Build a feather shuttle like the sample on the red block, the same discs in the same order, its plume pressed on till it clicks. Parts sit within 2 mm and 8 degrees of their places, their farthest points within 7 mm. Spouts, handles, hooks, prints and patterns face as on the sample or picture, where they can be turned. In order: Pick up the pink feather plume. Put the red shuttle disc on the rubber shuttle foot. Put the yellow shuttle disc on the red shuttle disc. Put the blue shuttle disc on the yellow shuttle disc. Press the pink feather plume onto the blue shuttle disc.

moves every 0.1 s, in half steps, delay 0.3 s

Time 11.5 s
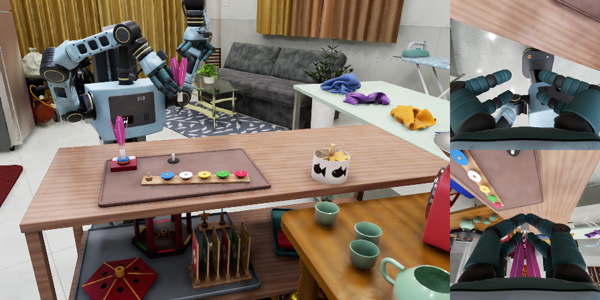C522 R460567531561579495507501600000t519495630i519508631m481510632r481489632e357550553 L473554590500600500415500448034t519525610i519475610m481475610r481525610e471537656

hold
R498498502
B500501495
B499504487
B498507477
B497510468
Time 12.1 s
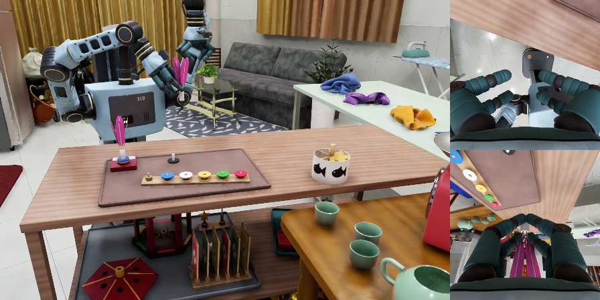C522 R460567532561579496507500600000t519495630i519508630m481510632r481489632e357550553 L473554589500600500415500448034t519525610i519475610m481475610r481525610e472537656

B496513460
B495515452
B495517444
B495519437
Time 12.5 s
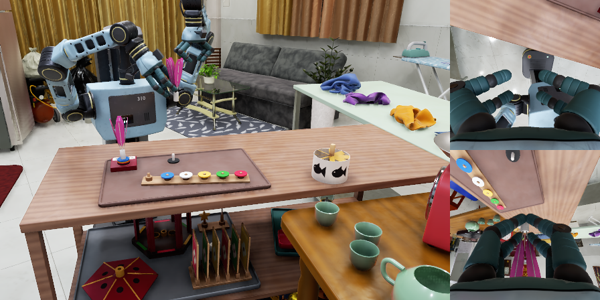C522 R454567529561579491514500599000t519495630i519508630m481510632r481489632e352550559 L471554585500600500411500455034t519525610i519475610m481475610r481525610e475537651

B495522432
B494523427
B494524423
B494524421
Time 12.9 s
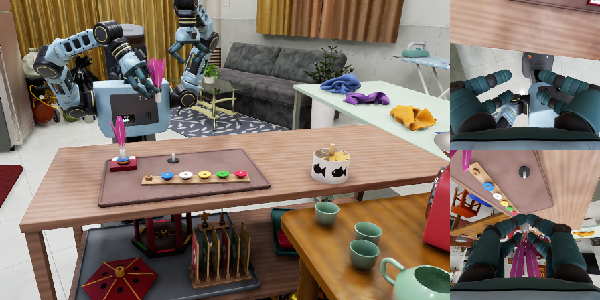C522 R438567524558579480531500595000t519495630i519508630m481510632r481489632e343550573 L465554577500600500404500471034t519525610i519475610m481475610r481525610e481537640

B494525420
B494525419
B494525419
B494525421
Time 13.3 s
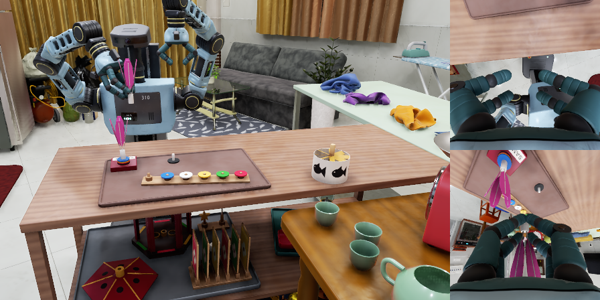C522 R417567523552579467553500585000t519495630i519508630m481510632r481489632e335550593 L455554568500600500400500494034t519525610i519475610m481475610r481525610e486537625

B494524425
B494522429
B495520434
B495519439
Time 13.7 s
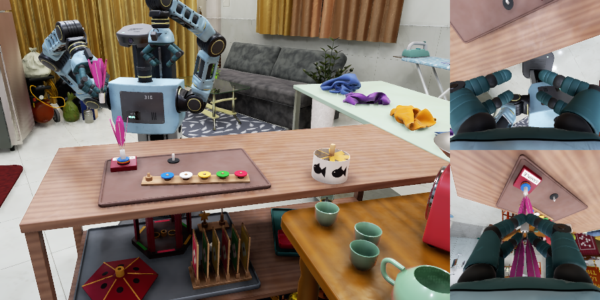C522 R395567526543579456572500570000t519495630i519508630m481510632r481489632e333550614 L443554561500600500402500518034t519525610i519475610m481475610r481525610e487537609

B495517446
B496514454
B497511463
B497509471
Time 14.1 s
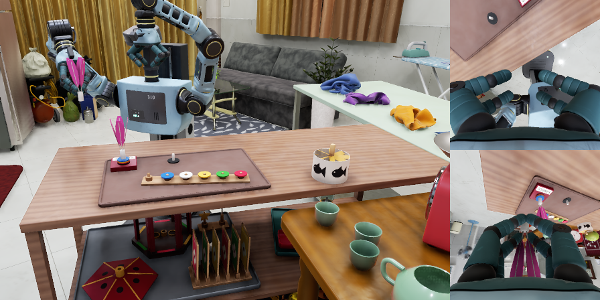C522 R378567533533579448584500554000t519495630i519508630m481510632r481489632e334550630 L432554557500600500407500537034t519525610i519475610m481475610r481525610e484537597

B498506480
B499503489
hold
hold
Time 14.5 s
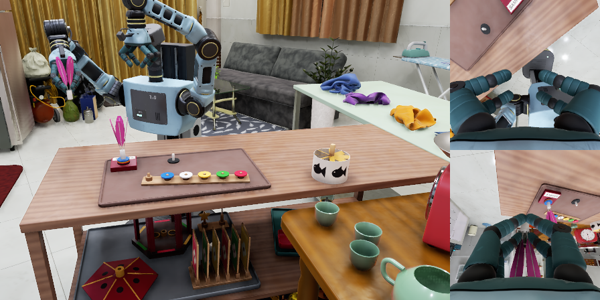C522 R370567538527579445589500545000t519495630i519508630m481510632r481489632e336550638 L426554557500600500412500547034t519525610i519475610m481475610r481525610e483537591

hold
hold
L511502495500498500500
L524506485500494500500
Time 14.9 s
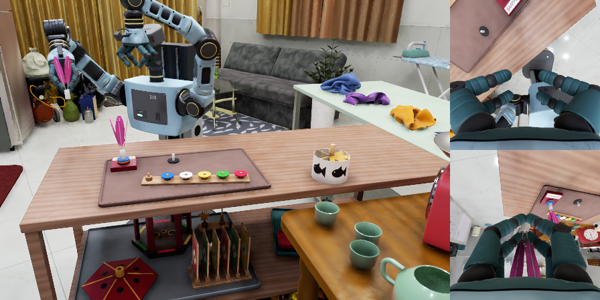C522 R369567539527579445590500544000t519495630i519508630m481510632r481489632e336550639 L426554557500600500412500548034t519525610i519475610m481475610r481525610e482537591

L546514464500488500500
L568520447500486500500
Ri500497499 L588528431500484500500
L601534421498482500500
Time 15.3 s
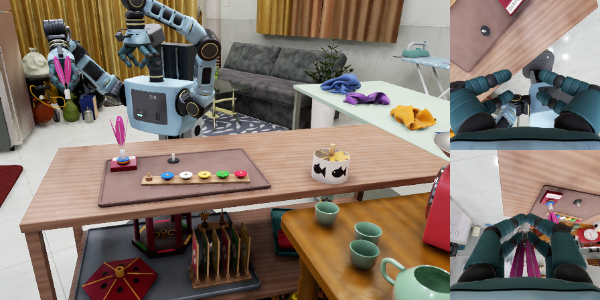C522 R369567539527579445590500544000t519495630i519508630m481510632r481489632e336550639 L429555554500600500411500545034t519525610i519475610m481475610r481525610e485538590

L607538418498482500500
L609542418498480500500
L609544418500482498500
L607546418500482498500
